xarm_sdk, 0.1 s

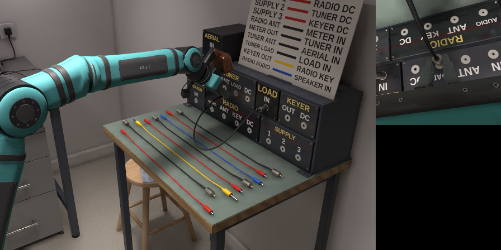R 1009 1 160, 72 -12 -68, 16 99 0, 17. Camera 15 -841 688, 62 64 -45, 72 -70 -1
arm.set_servo_cartesian([1009.2, 0.6, 160.3, 179.9, 46.9, 170.5])
arm.set_gripper_position(128)

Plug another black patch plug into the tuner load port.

arm.set_servo_cartesian([1018.5, -4.8, 159.3, 180.2, 47.0, 169.7])
arm.set_gripper_position(0)
